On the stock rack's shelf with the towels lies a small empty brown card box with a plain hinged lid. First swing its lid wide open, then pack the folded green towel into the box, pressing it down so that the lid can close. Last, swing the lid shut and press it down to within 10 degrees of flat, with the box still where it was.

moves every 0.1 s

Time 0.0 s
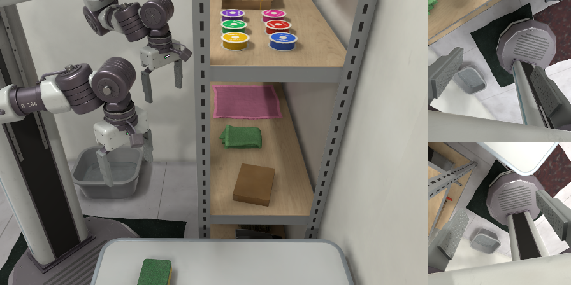C536 R458644415500600500434500425104e384601412 L470634490500600500434500425104e421593538

R499499500 L499499500500500500460
R496501503 L506504501501497496460
R493503508 L517513503501492489460
R490505512 L525519505501489485465
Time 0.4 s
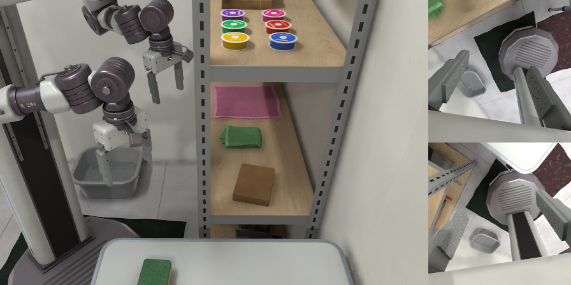C536 R456645417500600500434500425104e383601413 L474637490508600501439506421082e420593539

R489505514 L528519505501488483500
R488505513 L528516505500489482500
R489505513 L527514504499490482500
R489506513 L526511503497491482500
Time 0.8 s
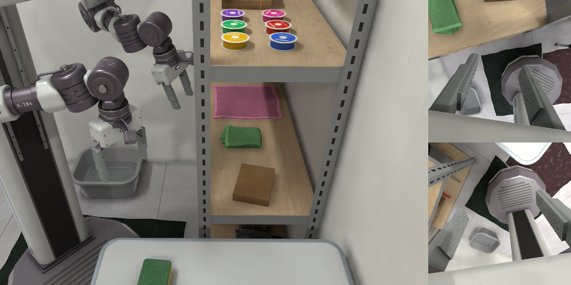C536 R452647422500600500434500425104e380602414 L486644492530595504454518413060e417591540

R489506514 L526509502496491482500
R489505513 L524507501495492482500e478503489
R489505513 L523504500494492483500e471505483
R491504510 L521502499493494483500e472502486
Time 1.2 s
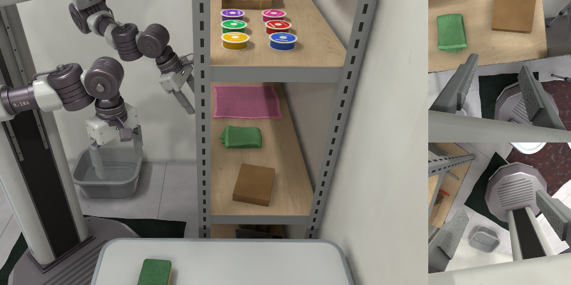C536 R449649427500600500434500425104e376603415 L496647493550587502468521408060e410592538

L520499499492495483500
L518498498491496484500
L517495496490497485500
L515493494489498485500
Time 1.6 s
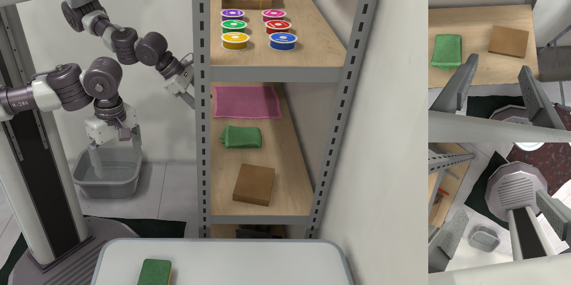C536 R448650428500600500434500425104e375603415 L503646492567574495477515404060e405590538

L512491493488500486500
L509490492487501487500
L507490492487502488500
L504492493489501491500
